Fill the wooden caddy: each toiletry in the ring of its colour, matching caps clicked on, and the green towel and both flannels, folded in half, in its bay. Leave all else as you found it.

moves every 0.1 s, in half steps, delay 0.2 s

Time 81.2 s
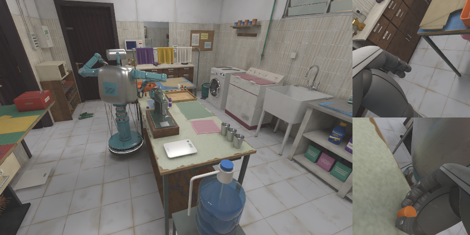C528 R383695763500600500432500426015t516531624i522560625m504562625e458630752 L251626844500600500474500404096t515512623i521394624m504394625e201622784

R504442503
R505430505e509462495
R510424516t501512496i499494498e509458497
R514426529500502500500t501514496i499493498m500494498e504460501
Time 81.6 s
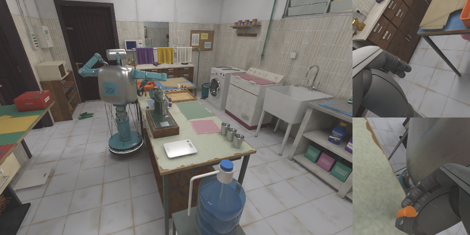C528 R384688764500600500432500426015t516531624i522560625m504562625e459627752 L251626844500600500474500404096t515512623i521394624m504394625e201622784

R518434539500506502500t501515495i499491497
R526444549500510502500t501516495m501493497
R538458555498516500500t501517495i499490497m501492497
R544472556498520500500
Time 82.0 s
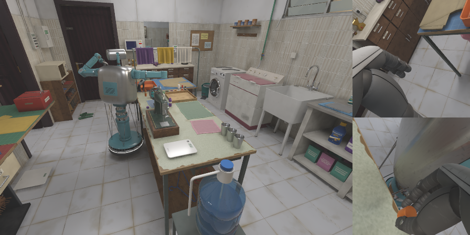C528 R387672769499600501431500428015t516531624i521560625m504562626e460618751 L251626844500600500474500404096t515512623i521394624m504394625e201622784

R535488544500518500500
R522502528500510498500t501514496i500492497m500493497
R510506512500504498500t501513496i500493497
Rt501512497i500493498m500494498
